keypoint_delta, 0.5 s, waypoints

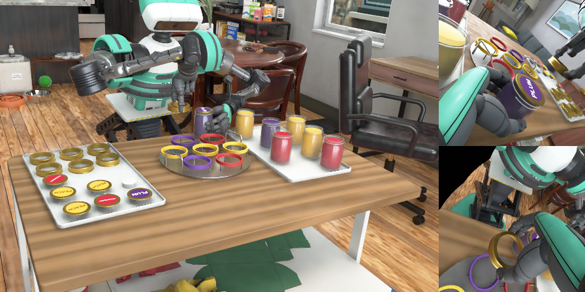R -105 431 1409, 0 100 0, -24 0 97, 65, tips 15 6 124, 23 87 126, 6 86 125, -10 42 56, -22 41 51. L -25 526 1531, -84 24 -48, -49 1 87, 59, tips 15 -11 124, 21 -84 126, 4 -86 125, -12 -85 122, -28 -81 109. Base. Camera 580, 2 37 93, 100 -6 0

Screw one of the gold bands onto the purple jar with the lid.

R566506600544500552456500444t501514499i500494500m500494500r500500500l500500500 L501500501506500486492500512t500459489i499523497m500514498r500506500l500500500 B500500500
